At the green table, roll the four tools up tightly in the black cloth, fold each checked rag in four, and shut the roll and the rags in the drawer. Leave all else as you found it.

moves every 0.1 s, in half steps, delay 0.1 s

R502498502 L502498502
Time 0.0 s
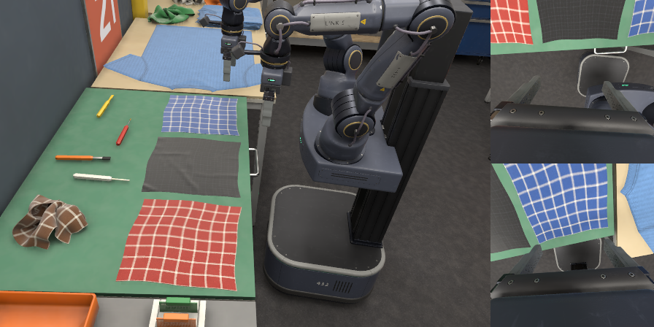C537 R496636546500600500512500599110e560558587 L523624465500600500512500599110e600555462

R502494502 L502494502
R502484500e500486500 L502484502e500484500
R502468500e500468500 L502468502e500468500
R502454500e500456500 L502454500e500456500
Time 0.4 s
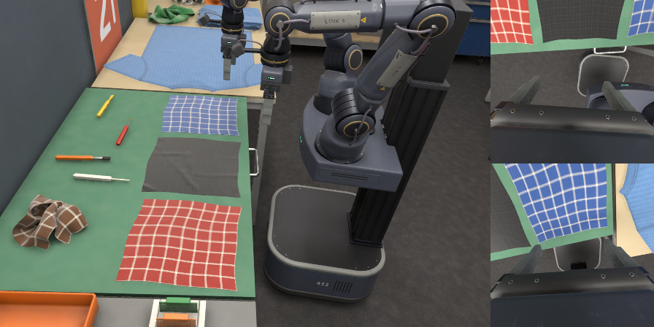C537 R496633546500600500512500599110e560555587 L523620465500600500512500599110e600552462

R502444502e502454500 L502444500e500456500
R502444502e502456500 L502444502e500456500
R502450502e500456500 L502450502e500456500
R502458502e498456500 L502456502e500456500
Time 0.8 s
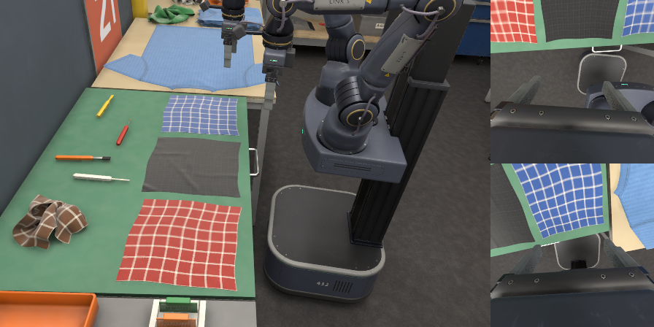C537 R496622546500600500512500599110e561546587 L523610465500600500512500599110e601543462

R502460502e498458500 L502458502e500456500
R502456502e500456500 L502456502e500456500
R502454502e500456500 L502456502e500456500
R502454500e500456500 L502456502e500456500
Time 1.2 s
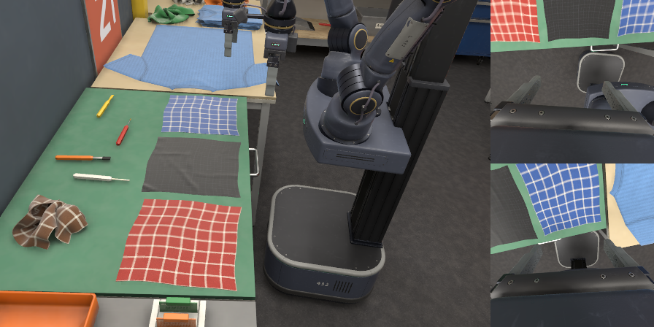C537 R496613546500600500512500599110e561537587 L523601465500600500512500599110e601534462

R502456502e500456500 L502456502e500456500
R502464502e498458500 L502464500e500456500
R502476502e498466498 L502476500e498464500
hold
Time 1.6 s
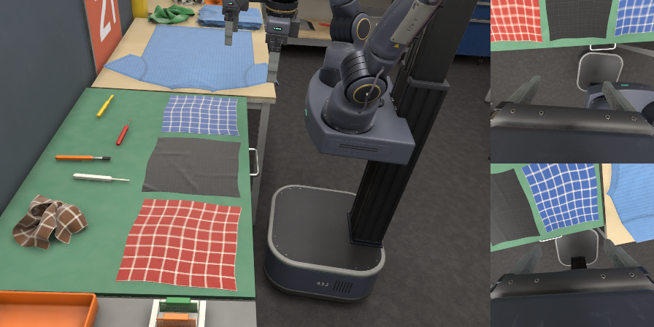C537 R496606546500600500512500599110e560528587 L523594465500600500512500599110e600525462

hold
hold
hold
hold
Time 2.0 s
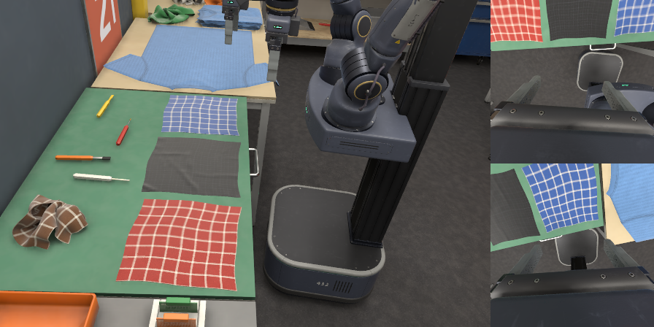C537 R496606546500600500512500599110e560528587 L523594464500600500512500599110e600525462

B501502500
B504508502
B509518506
B514529509
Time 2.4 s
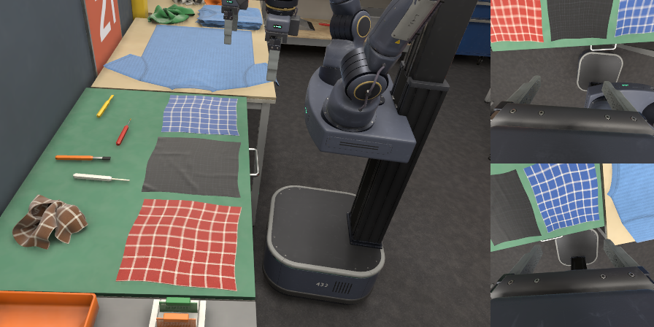C537 R494606543500600500512500599110e558528583 L521593462500600500512500599110e599525459

B520539512
B524547514
B527554517
B529559518
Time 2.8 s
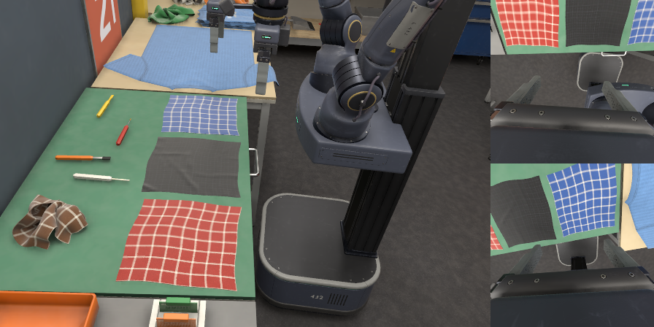C537 R482606521500600500508500600110e545528564 L513594441500600500508500600110e590525441

B530562519
B530562519
B530560519
B528556517
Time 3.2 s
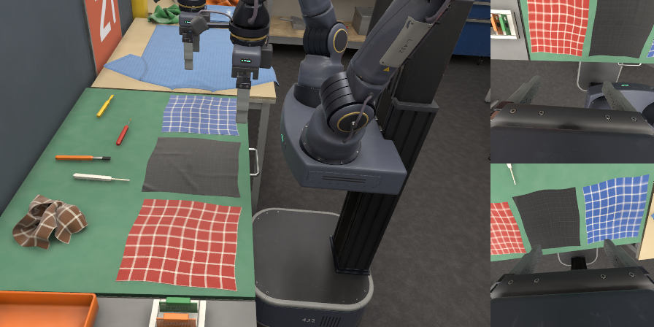C537 R468606490500600500502500600110e528528537 L503594411500600500502500600110e581525417

B526552516
B522545514
B517535511
B512524507
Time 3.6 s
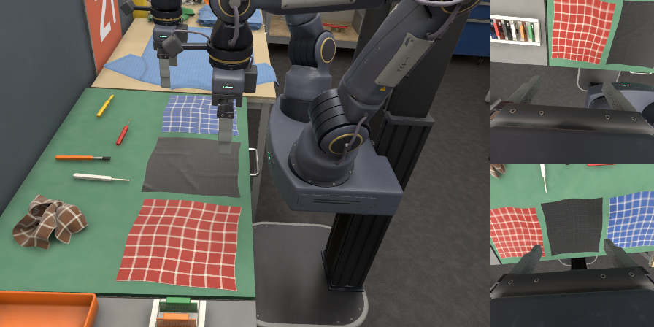C537 R459606467500600501498499600110e517528517 L497594390500600500498500600110e574525399

B507513504
hold
R502500502
hold
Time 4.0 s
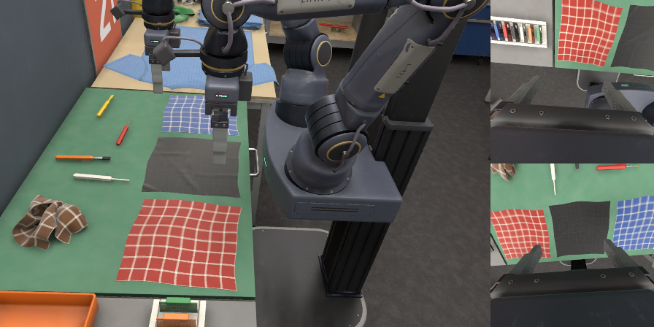C537 R457606464500600500498500600110e515528513 L496593387500600500498500600110e573525395

hold
hold
hold
hold
R482514528500486502460 L472520522500500502460
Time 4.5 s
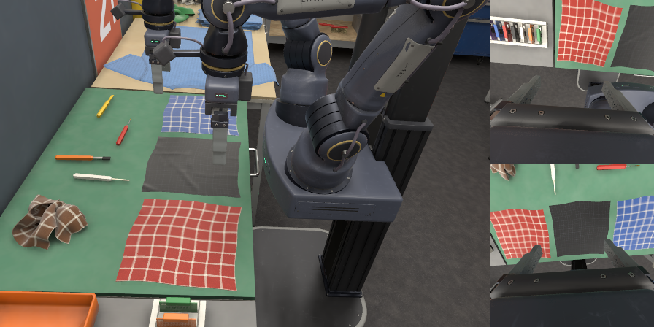C537 R457606463500600500498500600110e515528513 L496594387500600500498500600110e573525395

R460528554500472502460 L441542543501502506460
R446538573502464502460 L424556555499502506460
R450536568502464502460 L426552554499502506500
R452536568502464502460 L426554554499502508500
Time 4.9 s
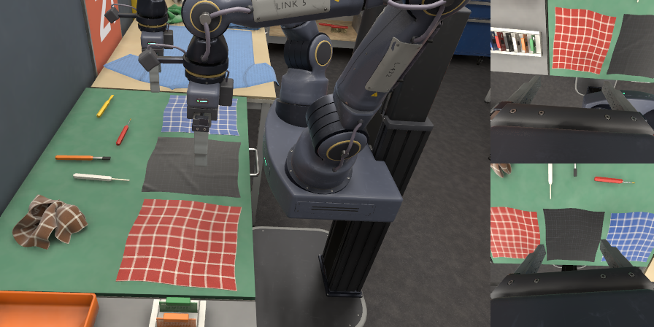C537 R449612474499600501479499598083e510530517 L484602394498600500498500600102e560524392

R450536568500464504500 L426554554501502508460
R450536568500464504500 L428554552501502508470
R450534568502464504500 L426554552501502508500
R451534566502464502500 L426552552499500508500
